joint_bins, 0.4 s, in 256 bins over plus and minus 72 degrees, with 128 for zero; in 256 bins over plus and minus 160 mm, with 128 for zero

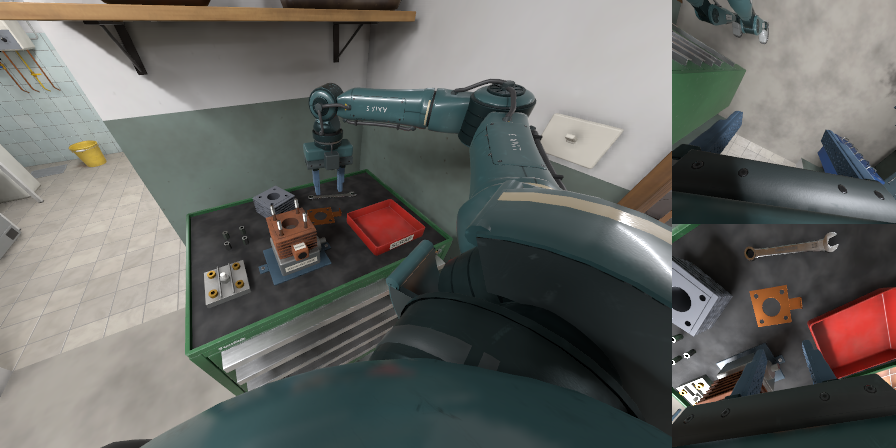R joints 114 69 -114 93 -82 88 53, 459 -414 135, 1 0 -100, -51 -86 0, 50. L joints 1 116 14 107 119 -96 21, 351 416 275, 0 0 -100, 0 100 0, 110. Torso joints 489. Base. Head -46 42. Camera 88 -60 464, 52 -53 -67, -72 -70 0

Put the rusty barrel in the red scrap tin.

139 119 133 141 138 138 142 240 128 128 128 128 128 128 128 255 127 128 128 128 128 128
